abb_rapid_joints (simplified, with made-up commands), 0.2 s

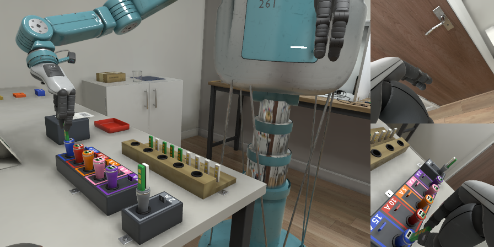R joints 40 50 -34 56 98 -70 -84, 483 -418 120, 1 1 -100, 41 91 2, 0, tips 16 37 124, 16 57 125, 7 45 63. L joints 72 31 -72 121 39 -98 77, 463 93 310, 0 0 -100, -100 0 0, 96, tips 15 12 123, 21 -106 124, 4 -106 125. Torso joints 360. Base. Camera 947 70 313, -89 -36 -28, -39 92 4
T_ROB_R: MoveAbsJ [39.8,50.0,-34.2,55.6,97.9,-70.5,-84.5], v10, fine, tool0;
T_ROB_R: g_MoveTo 0.0;
T_ROB_R: Set_thumb [15.7,37.0,123.7];
T_ROB_R: Set_index [15.9,57.5,125.1];
T_ROB_R: Set_middle [6.6,44.8,62.7];
T_ROB_L: MoveAbsJ [72.0,31.4,-71.7,120.7,38.6,-98.4,76.7], v10, fine, tool0;
T_ROB_L: g_MoveTo 96.0;
T_ROB_L: Set_thumb [15.2,12.0,123.1];
T_ROB_L: Set_index [21.2,-105.7,124.2];
T_ROB_L: Set_middle [4.1,-106.2,125.3];
Set_torso [360.2];
Set_base [0.0,0.0,0.0];

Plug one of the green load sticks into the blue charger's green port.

T_ROB_R: MoveAbsJ [39.3,50.3,-34.3,56.9,97.5,-70.4,-83.4], v30, fine, tool0;
T_ROB_R: g_MoveTo 0.6;
T_ROB_R: Set_thumb [16.2,41.0,122.2];
T_ROB_R: Set_index [16.9,53.5,123.6];
T_ROB_R: Set_middle [6.6,44.8,62.6];
T_ROB_L: MoveAbsJ [72.1,31.3,-71.6,120.7,38.6,-98.5,76.7], v10, fine, tool0;
Set_base [0.0,0.1,0.0];
